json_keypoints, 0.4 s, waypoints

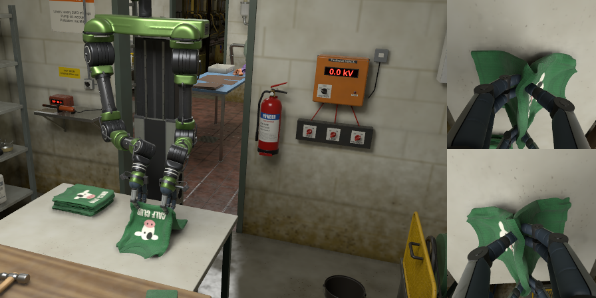R 457 160 930, 0 3 -100, -100 3 0, 3, tips 0 -13 145, 12 7 146, -12 7 146. L 460 293 930, 0 -4 -100, 100 -7 0, 3, tips 0 12 145, 12 -8 146, -12 -8 146. Base. Camera 1927 909 1768, -91 -24 -33, -27 96 4
{"right": {"points": [456.6, 156.3, 1049.9, 467.9, 159.2, 929.9, 445.2, 159.9, 929.9], "thumb": [0.0, -12.9, 144.8], "index": [11.5, 6.7, 146.3], "middle": [-11.5, 7.1, 146.5]}, "left": {"points": [460.0, 297.4, 1049.8, 471.5, 291.8, 929.9, 449.0, 293.3, 929.8], "thumb": [0.0, 11.9, 144.8], "index": [11.5, -7.6, 146.5], "middle": [-11.5, -7.8, 146.2]}, "base": [0.0, 0.0, 0.000]}

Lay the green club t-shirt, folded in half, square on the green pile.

{"right": {"points": [456.2, 155.5, 1098.8, 466.6, 159.5, 978.9, 446.7, 160.1, 978.9], "thumb": [0.0, 12.2, 131.4], "index": [11.5, -13.1, 136.4], "middle": [-11.5, -13.0, 136.2]}, "left": {"points": [460.8, 300.0, 1099.2, 470.4, 292.7, 979.4, 450.5, 294.2, 979.4], "thumb": [0.0, -11.8, 131.9], "index": [11.5, 11.9, 136.9], "middle": [-11.5, 10.9, 136.9]}, "base": [-0.1, -0.1, 0.000]}
